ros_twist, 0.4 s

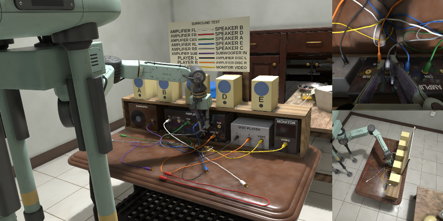R 841 -126 106, 23 -2 -97, 12 99 0, 10. Base. Camera -380 -588 562, 85 45 -28, 45 -89 -8

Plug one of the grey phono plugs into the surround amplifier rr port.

twist: {linear: {x: 0.020, y: -0.002, z: -0.001}, angular: {x: 0.00, y: 0.00, z: 0.00}}
gripper: {position: 0.000}
cmd_vel: {linear: {x: 0.000, y: 0.000}, angular: {z: 0.000}}
